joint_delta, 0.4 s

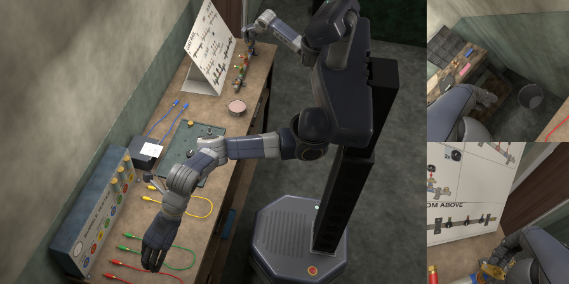R joints 94 47 -61 86 27 -73 23, 384 -624 95, 0 -1 -100, 62 -78 1, 15, tips 14 31 125, 24 60 125, 6 62 125, -10 43 56, -22 42 51. L joints 15 85 50 74 -62 -90 -12, 451 609 341, 0 -1 -100, -41 -91 1, 96, tips 15 12 123, 21 -106 124, 4 -106 125, -13 -107 122, -28 -104 102. Torso joints 646. Base. Camera 166 1071 1428, 16 -61 -78, -98 -21 -3

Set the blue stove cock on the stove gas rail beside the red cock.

R500500499499499500500527t501484500i500517501m500516500r500498504l501499503 B500500500
